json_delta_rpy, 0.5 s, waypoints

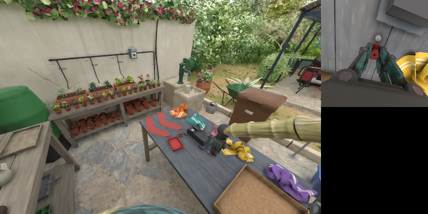R 760 30 69, 0 -1 -100, 96 -29 0, 23. Base. Camera 120 54 812, 65 51 -56, 62 -78 0

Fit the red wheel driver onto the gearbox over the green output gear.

{"arm": {"position": {"x": 68.6, "y": 92.4, "z": 74.8}, "rotation": {"roll": -0.1, "pitch": 0.0, "yaw": 0.0}, "grip": 0.15}}
